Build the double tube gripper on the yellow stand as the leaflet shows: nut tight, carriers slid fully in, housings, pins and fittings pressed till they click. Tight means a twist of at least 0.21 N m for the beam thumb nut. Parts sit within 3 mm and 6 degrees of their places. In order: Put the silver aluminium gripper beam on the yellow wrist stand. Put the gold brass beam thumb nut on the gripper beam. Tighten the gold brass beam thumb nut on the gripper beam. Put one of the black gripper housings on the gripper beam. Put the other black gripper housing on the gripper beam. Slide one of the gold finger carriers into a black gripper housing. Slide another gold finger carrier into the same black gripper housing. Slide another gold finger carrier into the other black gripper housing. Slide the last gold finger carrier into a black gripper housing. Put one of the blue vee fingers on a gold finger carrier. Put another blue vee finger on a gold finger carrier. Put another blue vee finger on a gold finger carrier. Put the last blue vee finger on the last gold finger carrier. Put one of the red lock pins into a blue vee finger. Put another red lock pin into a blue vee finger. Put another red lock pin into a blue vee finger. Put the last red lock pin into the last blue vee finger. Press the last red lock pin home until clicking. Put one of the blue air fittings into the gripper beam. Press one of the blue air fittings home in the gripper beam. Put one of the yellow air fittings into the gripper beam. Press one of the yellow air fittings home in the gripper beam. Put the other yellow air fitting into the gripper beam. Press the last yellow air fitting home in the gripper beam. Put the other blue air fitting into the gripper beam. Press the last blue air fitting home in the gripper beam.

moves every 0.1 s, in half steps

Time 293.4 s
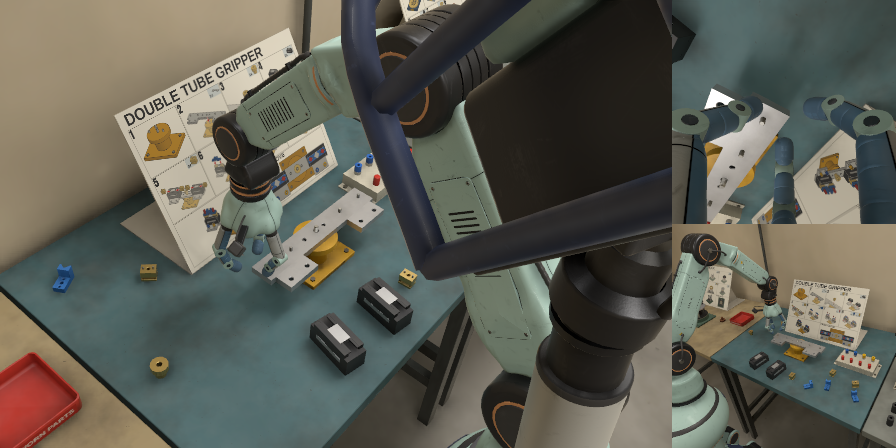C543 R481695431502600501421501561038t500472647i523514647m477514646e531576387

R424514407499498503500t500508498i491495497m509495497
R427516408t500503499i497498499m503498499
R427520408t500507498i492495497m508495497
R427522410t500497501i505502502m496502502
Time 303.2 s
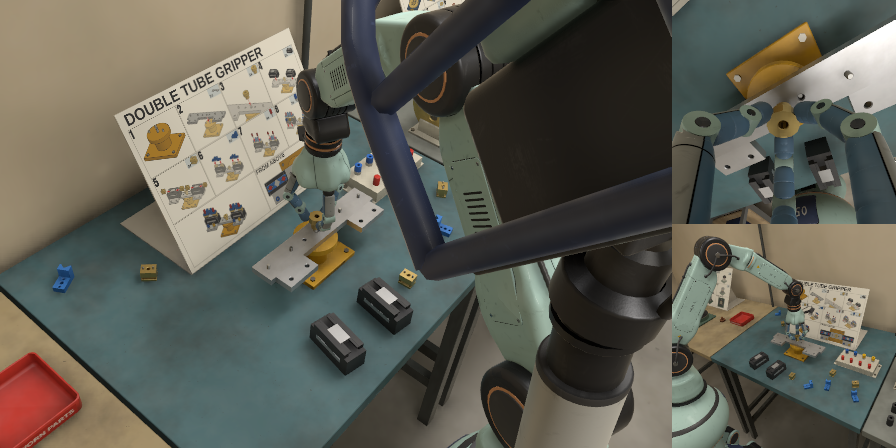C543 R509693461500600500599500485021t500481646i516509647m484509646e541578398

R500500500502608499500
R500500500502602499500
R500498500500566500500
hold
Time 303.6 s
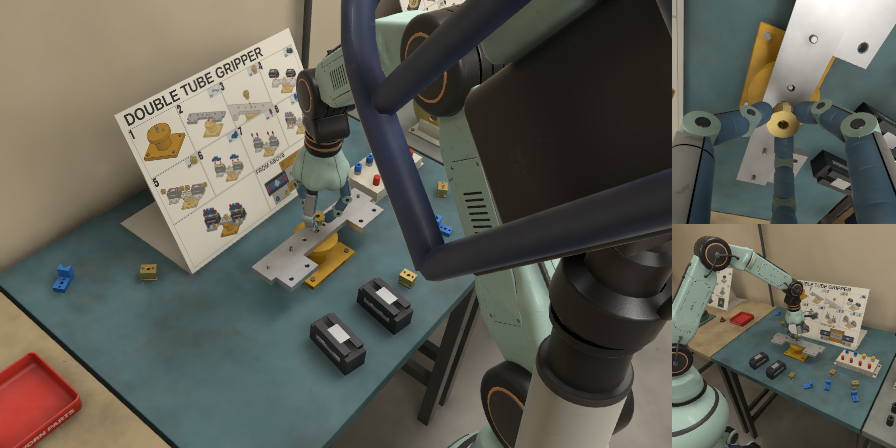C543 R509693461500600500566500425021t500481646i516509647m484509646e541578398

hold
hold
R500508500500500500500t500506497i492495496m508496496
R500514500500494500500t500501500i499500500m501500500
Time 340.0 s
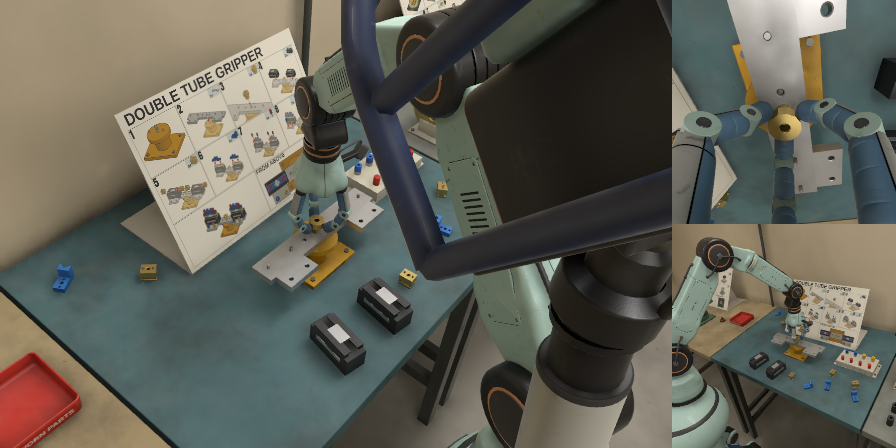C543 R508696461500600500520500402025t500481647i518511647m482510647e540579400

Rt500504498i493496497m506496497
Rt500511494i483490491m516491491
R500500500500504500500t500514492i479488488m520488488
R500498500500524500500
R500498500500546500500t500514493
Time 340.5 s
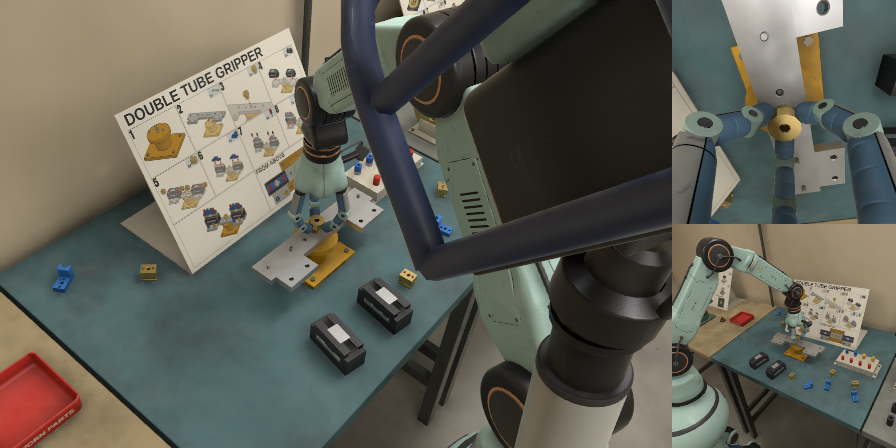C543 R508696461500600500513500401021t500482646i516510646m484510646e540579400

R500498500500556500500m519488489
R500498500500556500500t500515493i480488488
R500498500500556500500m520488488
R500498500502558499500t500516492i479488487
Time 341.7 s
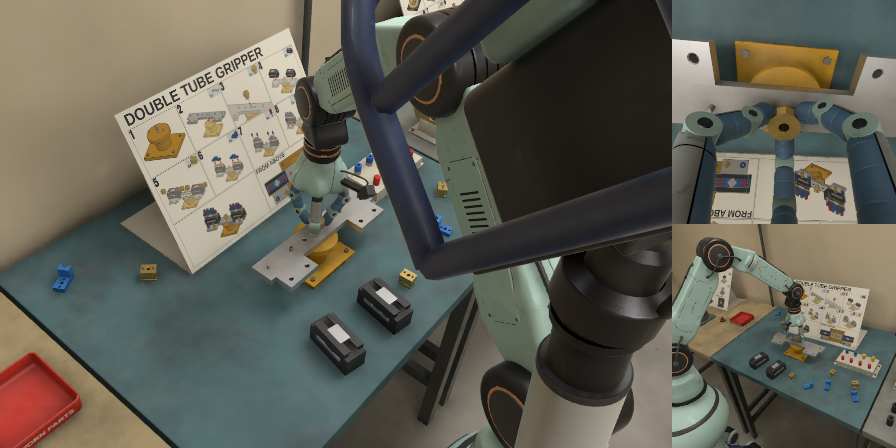C543 R509696461500600500409500460020t500482646i516509646m485510646e540579400

R500498500500558500500m523485484
R500498500502558499500t500520489i475486483
R500498500502556499500
R500498500500556500500
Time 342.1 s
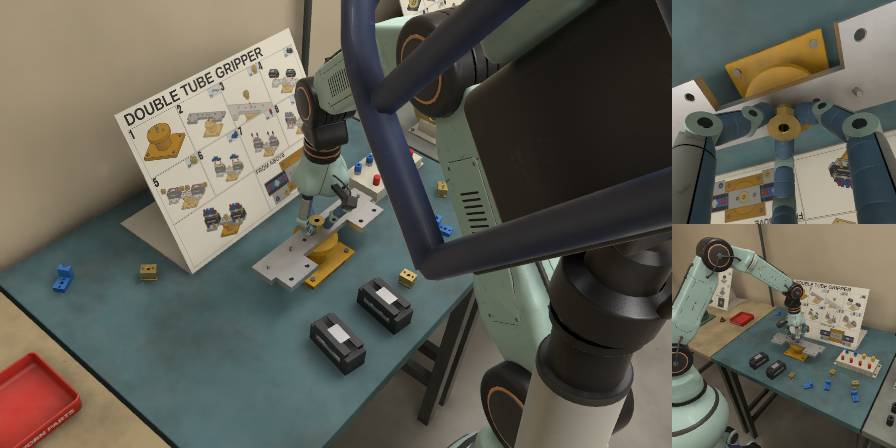C543 R509696461500600501400500502020t500482646i516509646m485509646e540579399

R500498500500556500500
R500498500500556500500
R500498500500558500500
R500498500500558500500
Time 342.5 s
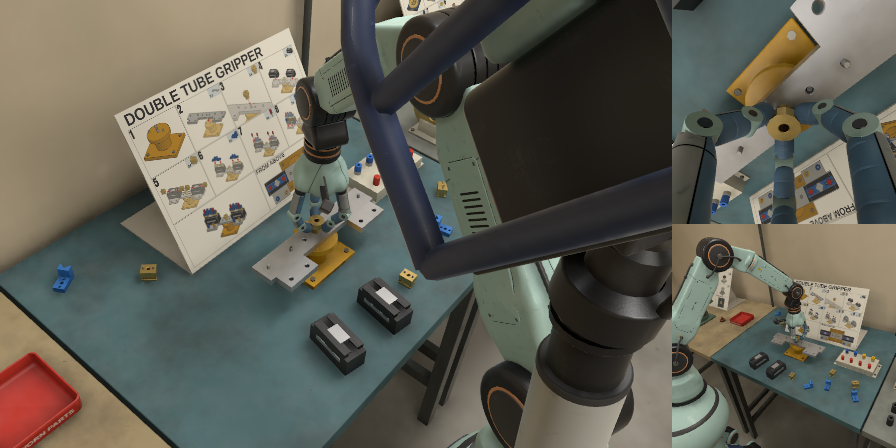C543 R509696461500600500410500543020t500482646i516510646m484509646e540579400

R500498500500556500500
R500498500500556500500
R500498500500556500500
R500498500500556500500
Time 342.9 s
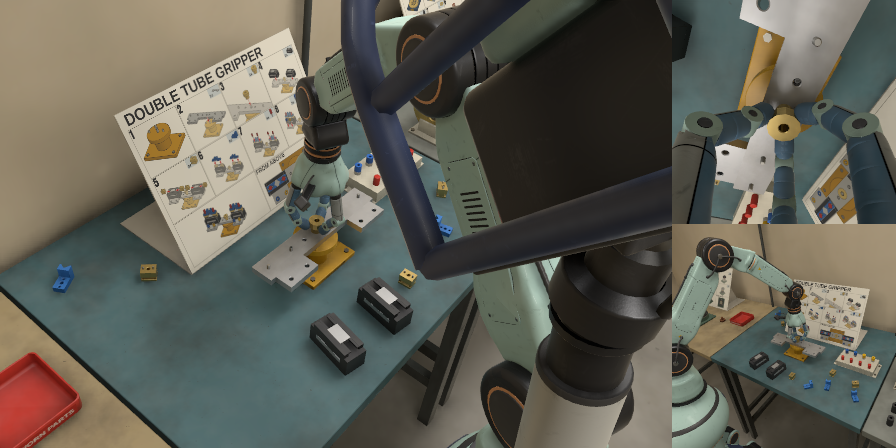C543 R509696461500600500436500577020t500482646i516509646m484509646e540579400

R500498500502556499500
R498498501502554499500
R498496501500534500500
Ri476486484m523484484
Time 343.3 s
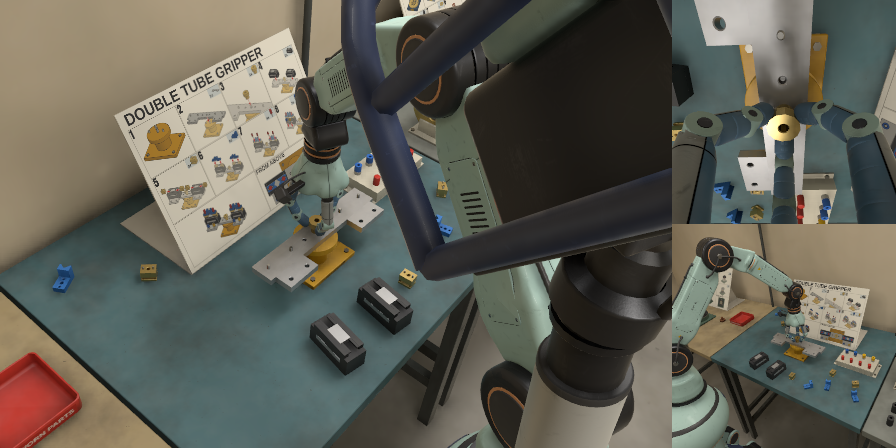C543 R509696461500600500467500594020t500482646i516509646m484509646e540579400

hold
hold
R500498500500522500500
R500498500500546500500
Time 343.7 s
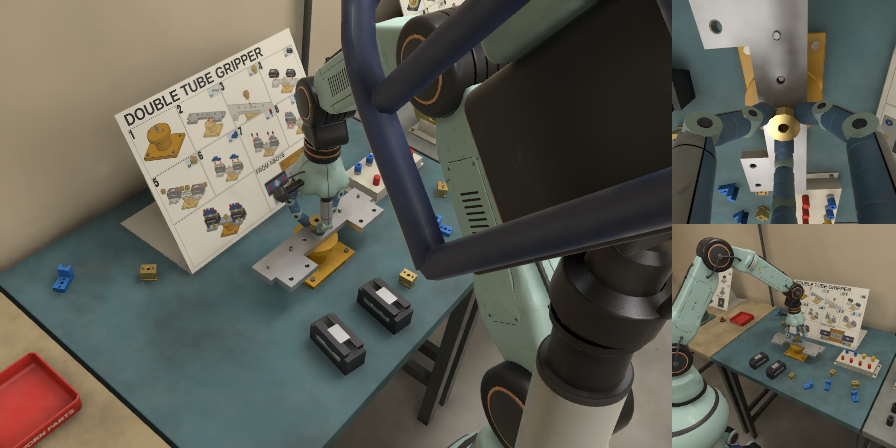C543 R509696461500600500474500597020t500482646i516509646m484509646e540579400

R500496500500556500500
R498496501502558499500
R498498501502558499500
R498498501500558500500
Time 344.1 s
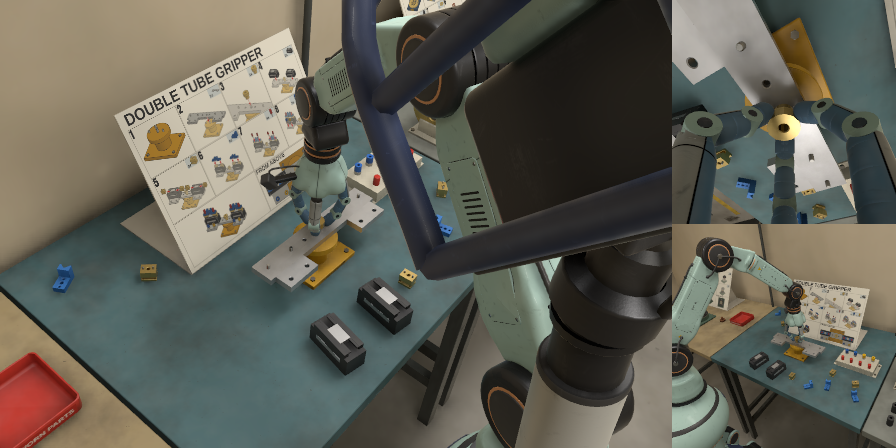C543 R509696461500600500516499599020t500482646i517508646m485510646e540579400

R498496501500558500500m522482484
R498496501500556500500
R498500501500482500500i473490485m520481485
Ri471491484m521484485
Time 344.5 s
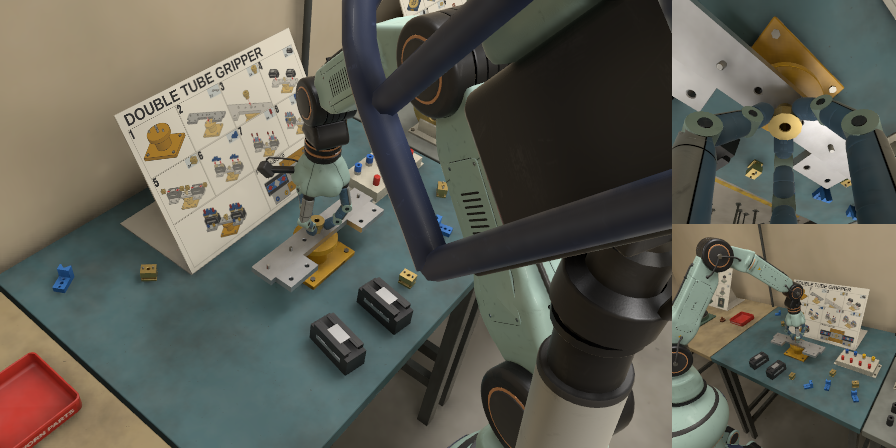C543 R509696461500600500536500593020t500482646i518507646m484507645e540579400

hold
R500500500500500500500i474488484m524489485
hold
R501500502500504500500
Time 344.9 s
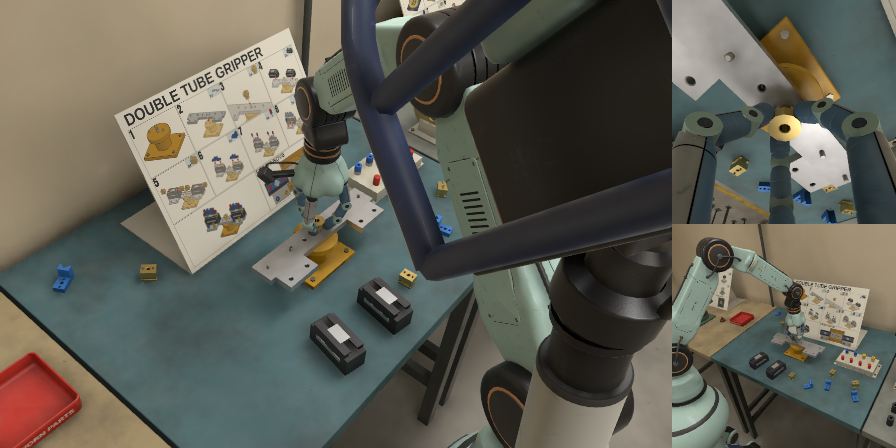C543 R509696461500600500529500596020t500482646i516508646m483505645e540579400

R501500502500512500500
R501500502500518500500m524490485
R501500502500520500500
R501500502500520500500
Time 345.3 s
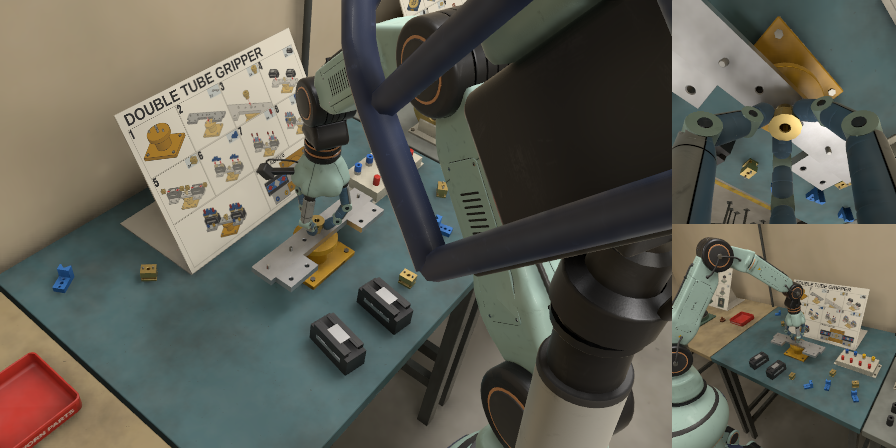C543 R509696461500600500540500592020t500482646i518507646m484507645e540579400

R499500503500520500500
R499500503500520500500i472491484m522488486
R499500503500520500500
R499500503500522500500
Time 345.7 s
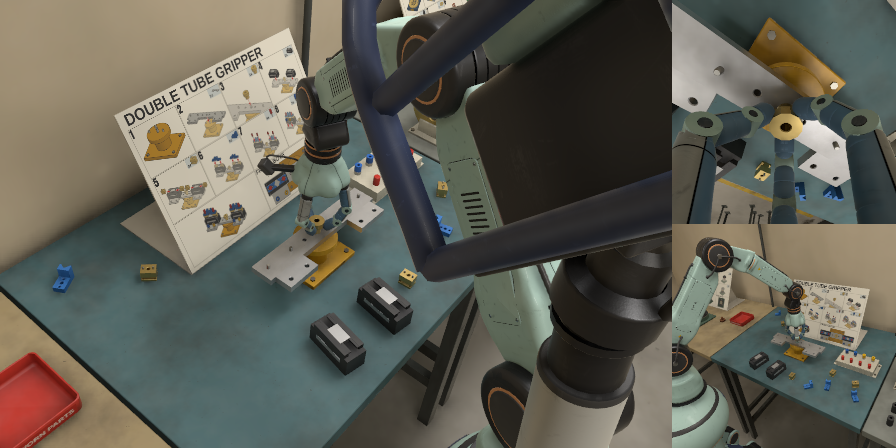C543 R509696460500600500554500584020t500482646i519506646m486509645e540579400

R499500503500522500500i470493483m521486486
R499500504502520499500
R499500504502514499500
R499500504500510500500t501520489i469495483m520484486
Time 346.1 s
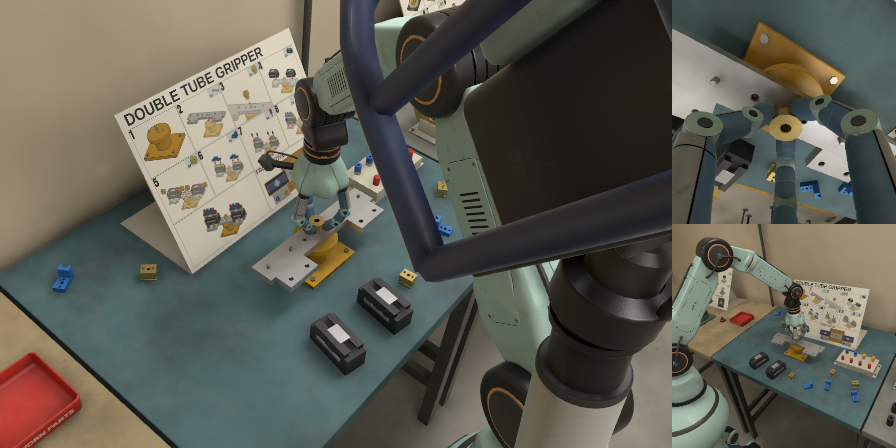C543 R508696460500600500563500578020t500483645i518505646m485510646e540579400

R501500504500508500500t501520489m521483485
R503500501500508500500i471497484m522482484
R503500501500508500500
R503500501500510500500t501519489i470498484m522481484
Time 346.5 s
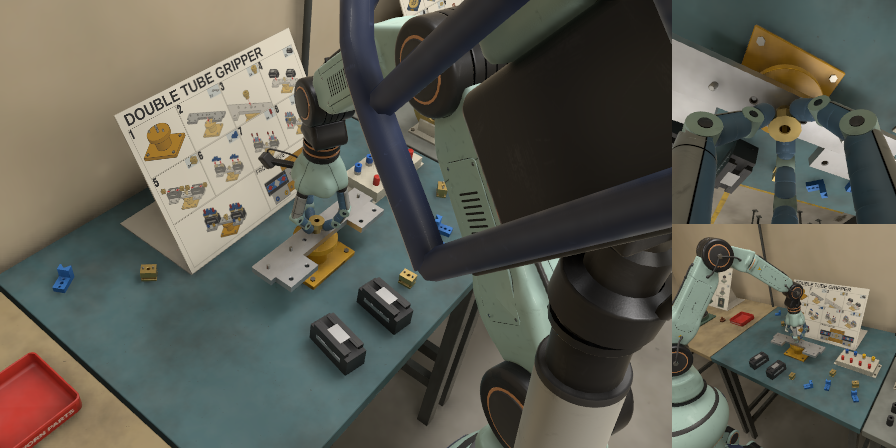C543 R508696461500600500568500574020t500483645i517504645m485511646e540579400

R503500501500514500500
R503500501500518500500t501519489i470500484m521480484
R503500501500520500500
R504500501500522500500
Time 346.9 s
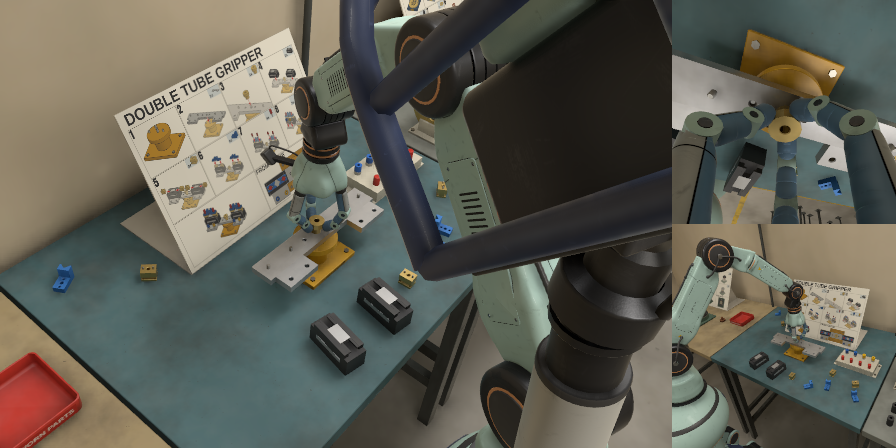C543 R508696461500600500576500565019t500483645i517504645m485512646e540579400

R504500501500522500500t501518490i469501484m520477484
R504500501500520500500
R504500501500514500500t501518490i468503484m519476484
R504500501500510500500
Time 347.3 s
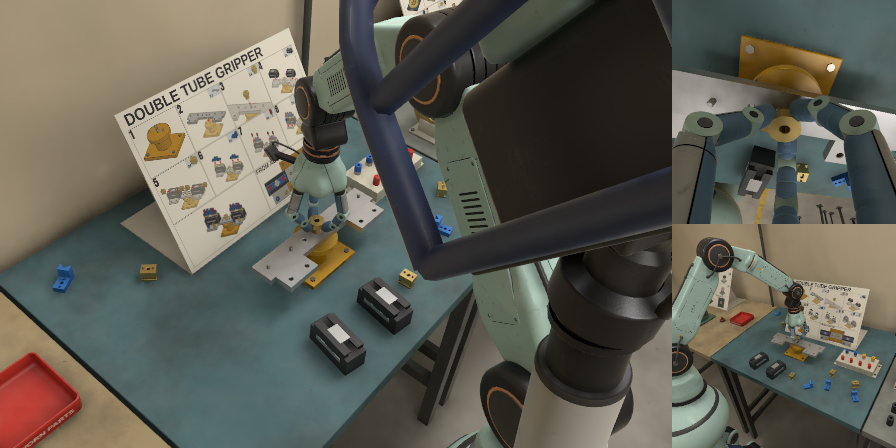C543 R508696461500600500583500555019t500483645i517505645m485512646e540579400

R504500501500508500500t501518490i468504484m519475483
R500500500500498500500
hold
R502500499t501518491m519474483
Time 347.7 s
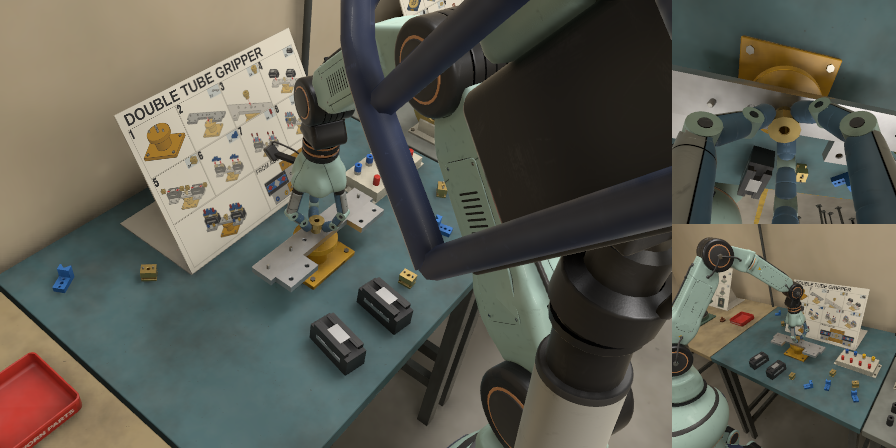C543 R508696461500600500583500556019t500484645i516506645m484512646e540579400

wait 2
Rt501514493i476499488m518481487
R502498499t500505498i492499497m506493497
Rt500499500i501500500m499500500
R502496499t500497500i502502500m497501500
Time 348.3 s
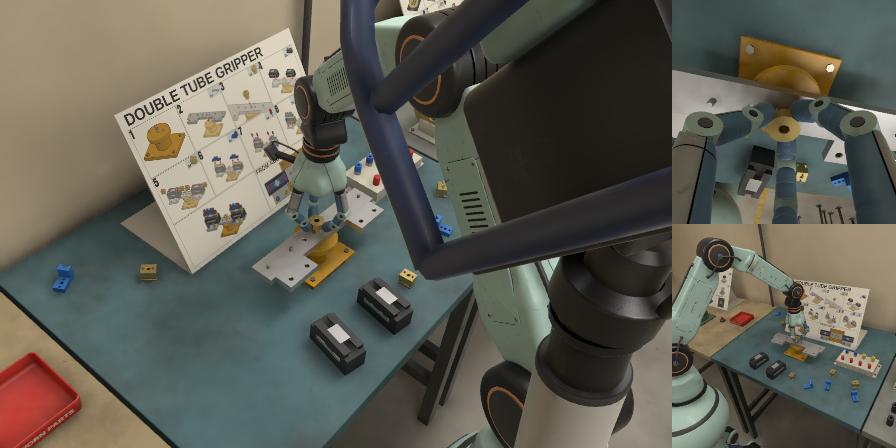C543 R508696461500600500583500556022t500482646i517506646m484513647e540579400

R502490499t500496500i503503500m496501500
R501482497t500501499i499501499m500499499
R503466489t500494500i505505500m495503500
R506454473t500481500i516512500m484508500
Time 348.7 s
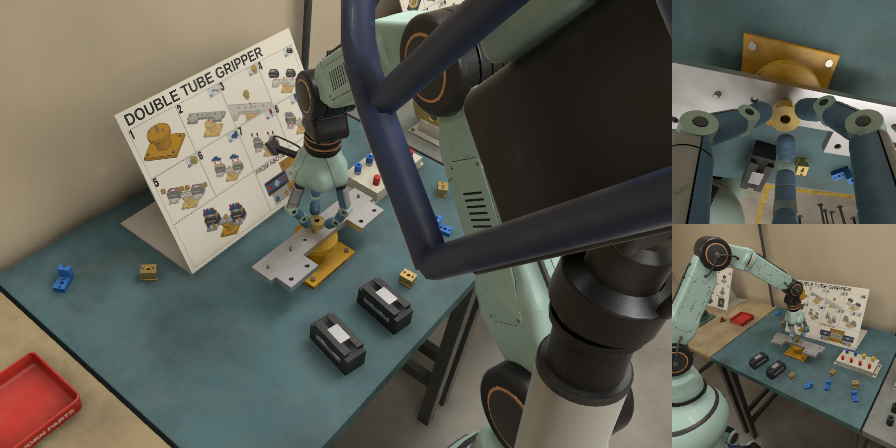C543 R509691460500600500583500556027t500479645i519509646m481513646e541577397

R513458443500496500500t500479501i519513500m482509500
R521476414500494500500t500485501i514509501
R526498397500494500500m493503500
R527516393498494501500t500497500
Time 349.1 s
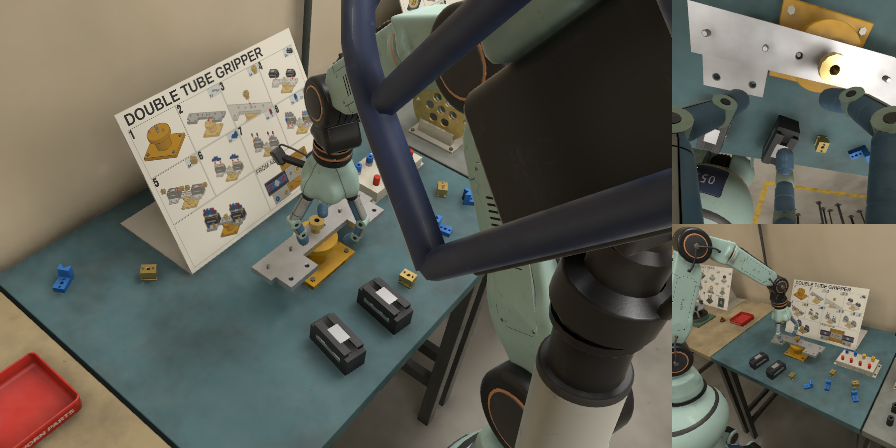C543 R513686443500600501581500558068t500459647i537521647m464522646e546568384

R527530393497494499500
R526538397497494499500
R523544400498494501500
R521546414498496501500
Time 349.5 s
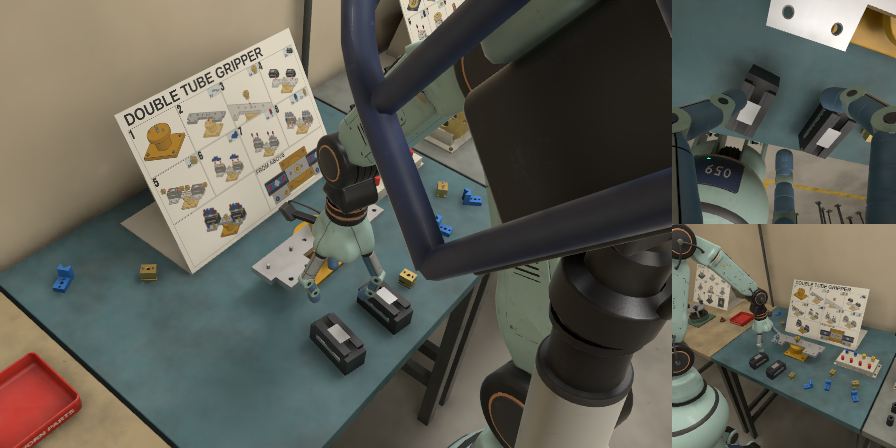C543 R518694421500600500578500562070t500457646i537521647m463522646e549563375

R517540440
R509534463500498500500
R503520484
R501506496
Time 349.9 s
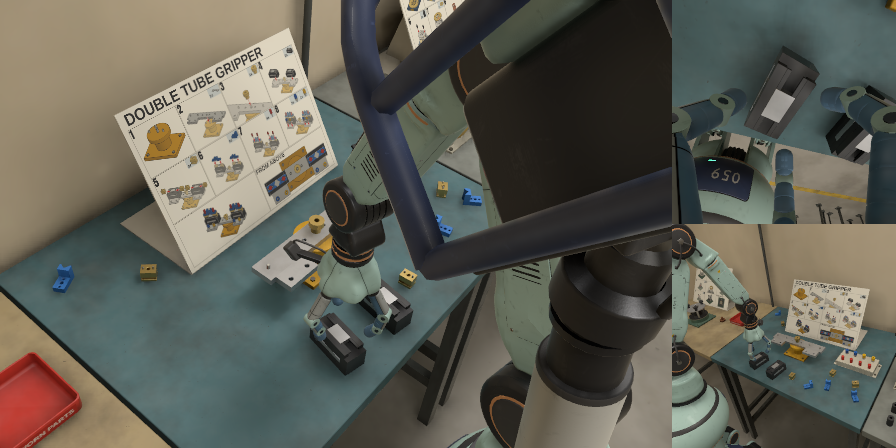C543 R520701412500600501577500563070t500457646i537521647m463522646e547564375

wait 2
R500500500
hold
R500502500
hold
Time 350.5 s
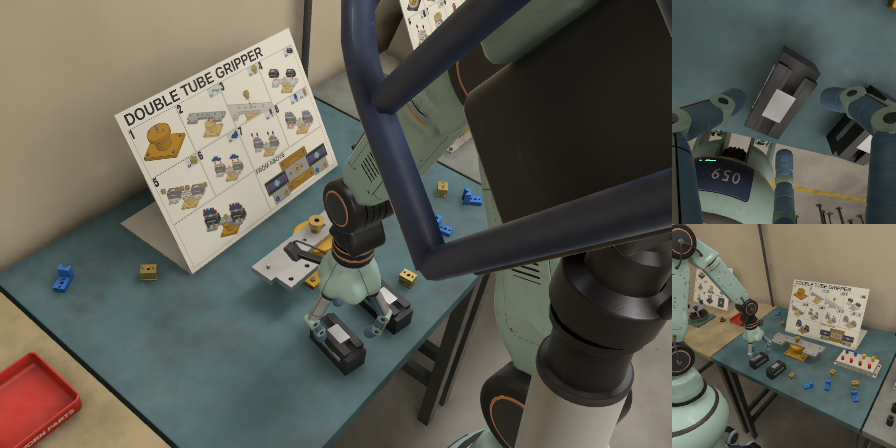C543 R520701411500600500577500563070t500457646i537521647m463522646e547564375

hold
hold
R503512501497498499500
R505524503
R503534501500498500500
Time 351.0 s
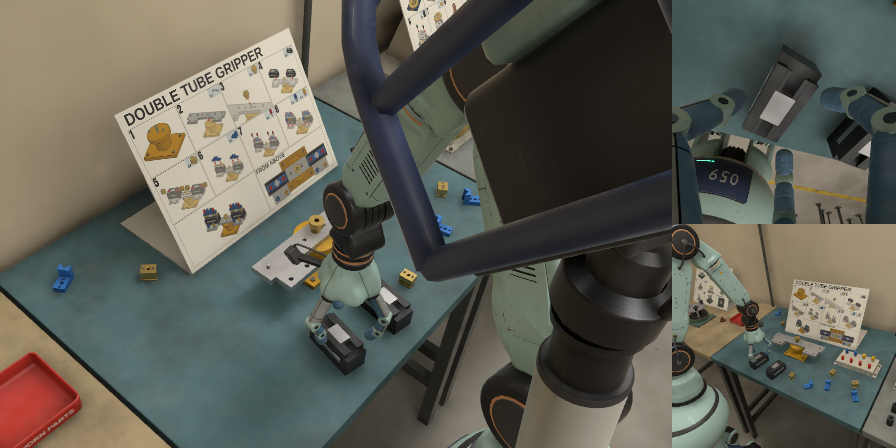C543 R521704412500600499577500564070t500457646i537521647m463522646e546565378

R500540500
R500536500
R500526500
R500512500
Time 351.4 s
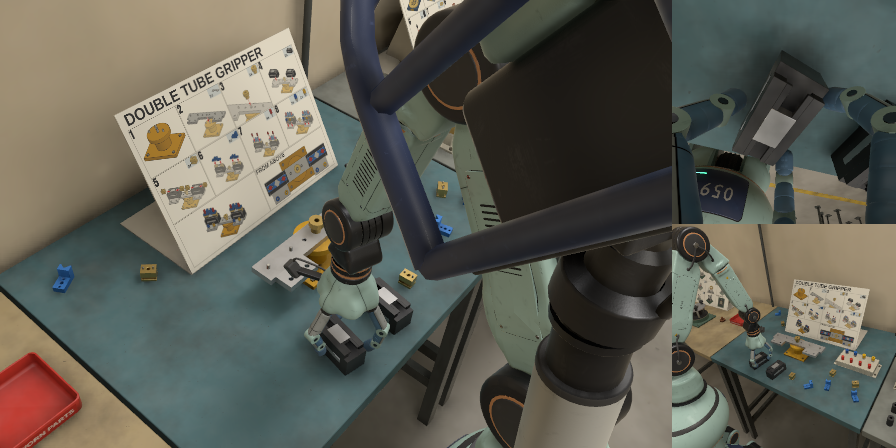C543 R521711412500600499576500564070t500457646i537521647m463522646e541569383

R500504500
hold
Rt500512500i489494500m510494500
hold
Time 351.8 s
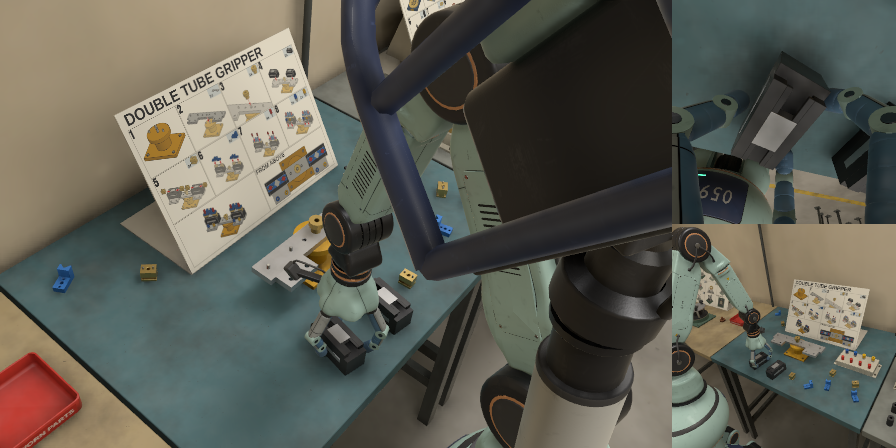C543 R521712412500600500576500564059t500463647i533519647m467519647e541569383

Rt500512500i489494500m510494500
Rt500506498i492495497m507495498
Rt500522491i475484487m524485488
Rt500535482i461475472m538476474
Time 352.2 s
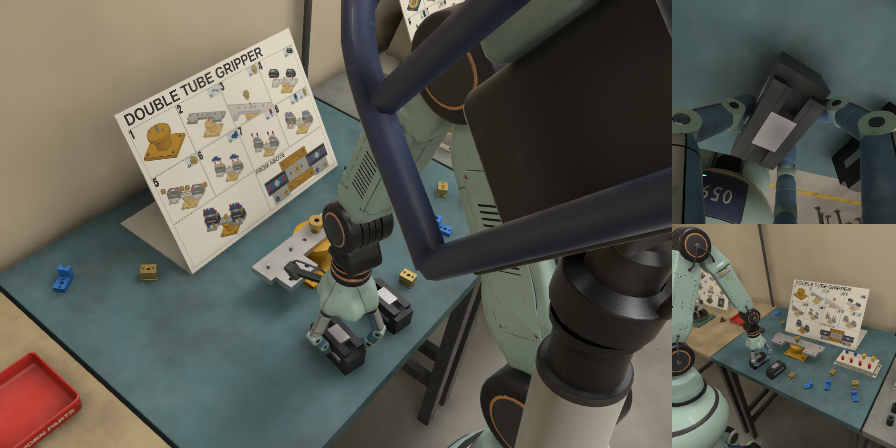C543 R521712412500600500576500564040t500466646i519516644m480516644e541569383

Rt500539478i463474470m537475471
Rt500544475i474473478m526474478
Rt500541478i488473486m513474487
Rt500539480i491473489m509474489
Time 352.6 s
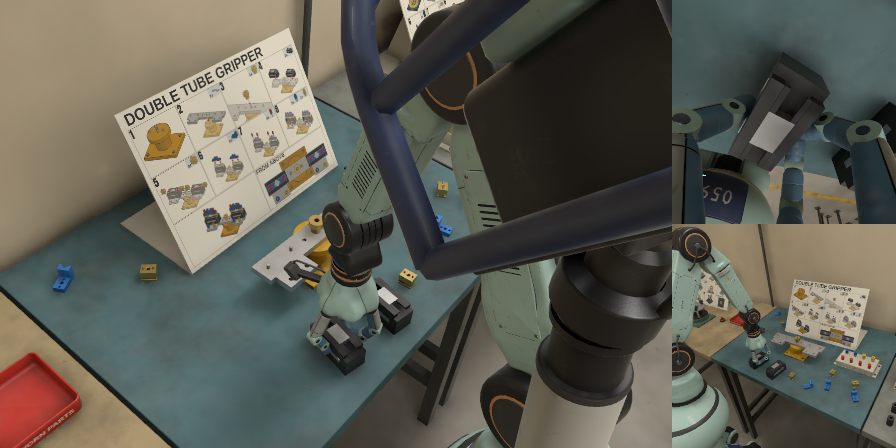C543 R521712412500600500576500564029t500466646i506515640m494515640e541569383

Rt500537481i495473490m506474490
R500494500t500534485i501475494m499476494
R499484498t500532486i505475496m496477496
R498466501500490500500t500531487i508476497m493478497
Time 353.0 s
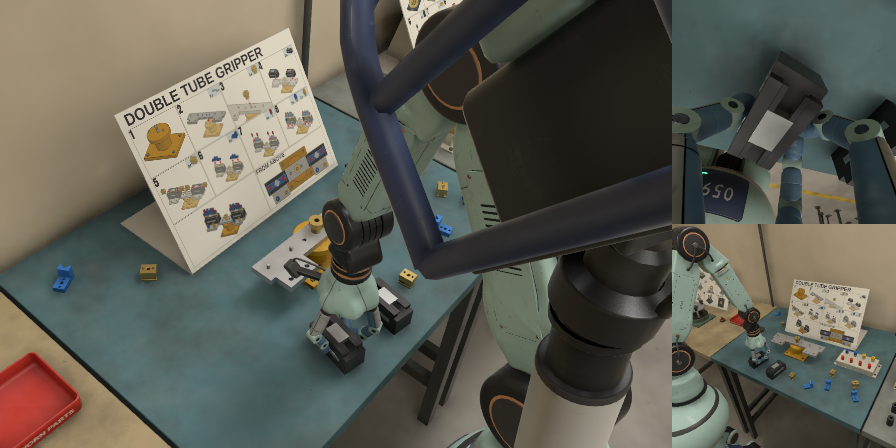C543 R521710412500600499576500565029t500464647i507514641m492514641e542568382

R494448506498476501500t500531487i509477498m491479498
R485436518498456501500t500530487i510479498m490479498
R472432532500434500500m490480498
R463436543500422500500i509480498m491481498
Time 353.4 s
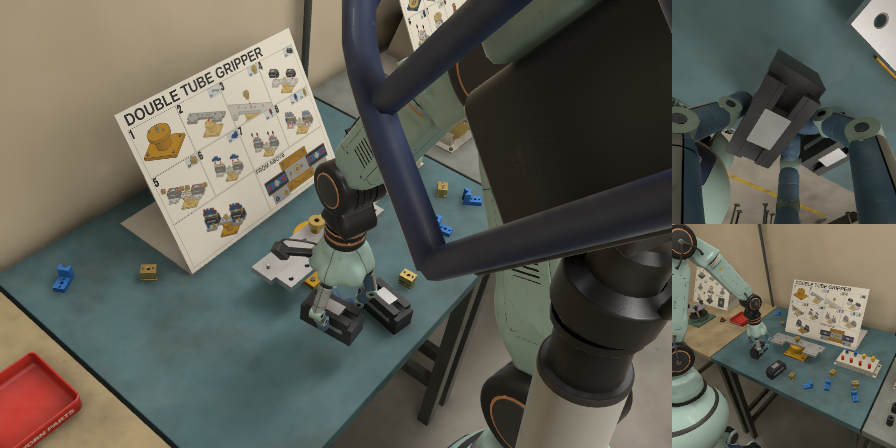C543 R517696417501600500545500589030t500463647i509512642m490512641e547564375

R456444548497416499500t500534485i507478496m494479496
R453452551497414499500t500536484i505477495m496477495
R454460553498412501500t500537484i505476495
R451468556498412501500t500537483
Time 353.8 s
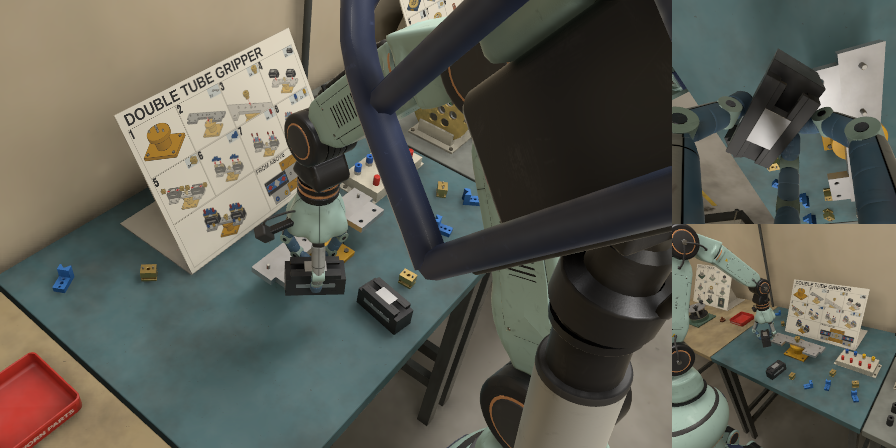C543 R508687426502600499490501599029t500463647i509512642m490512641e546565377

R447476559498414501500
R445488559498418501500m495477495
R444502562498424501500
R455516550498440501500
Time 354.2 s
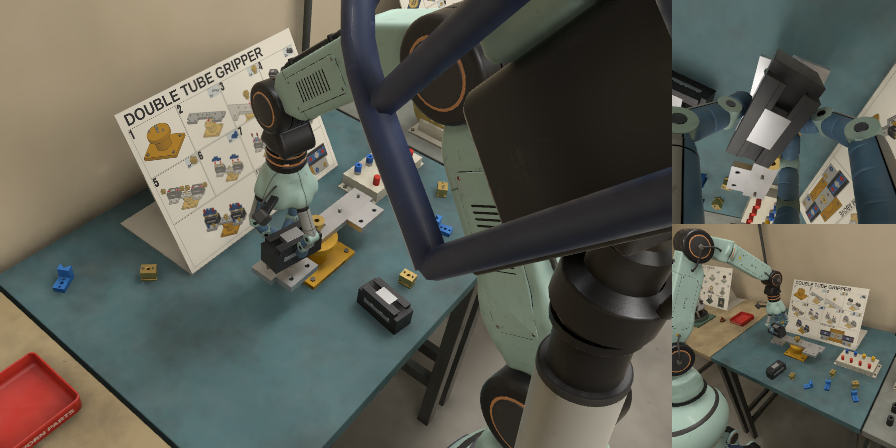C543 R495685441503600499430503571029t500463647i509512642m490512642e539571385

R472526530499460503500i506477496m494478496
R489524512501478502500
hold
R500500500
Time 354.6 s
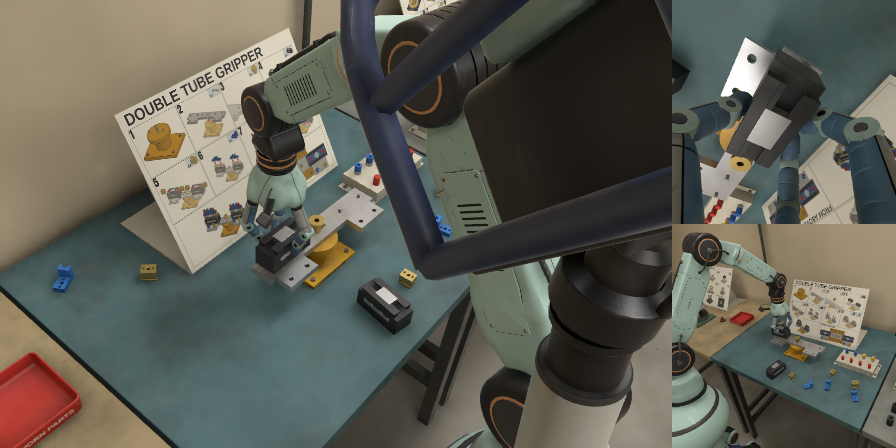C543 R493689443502600499420503560029t500463647i509512642m490512642e535575389

Rt500536484i507478496m493479496
hold
R497498499
R496500501501502502500
R496504501
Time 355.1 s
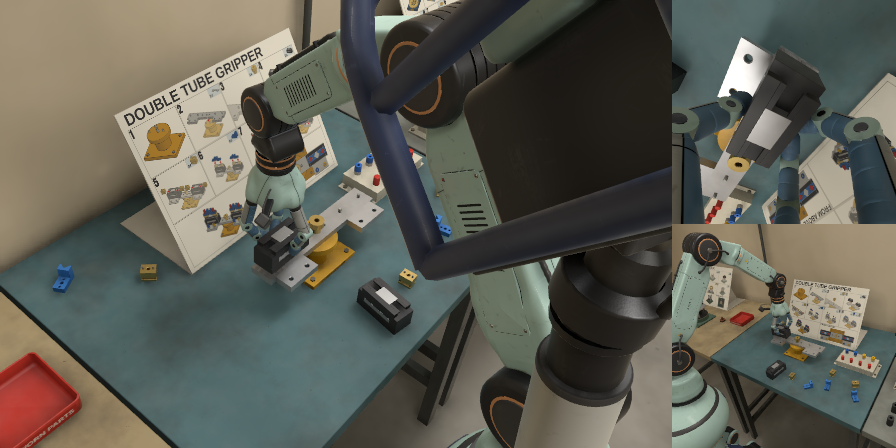C543 R492690444501600500421501561029t500463647i509512642m490512642e535575389

R496504501501502502500
R496504501501502502500
R498506501
R500510500
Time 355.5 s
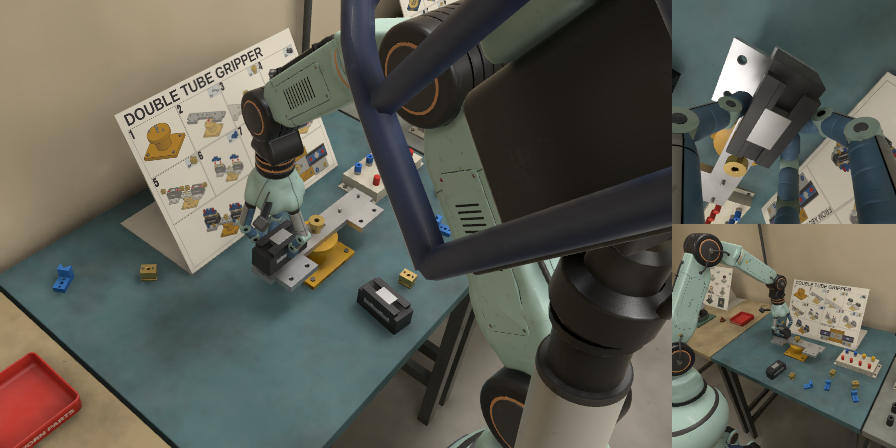C543 R491691444501600500421501562029t500463647i509512642m490512642e535576390

R500510500
R500508500
R500508500
R500508500
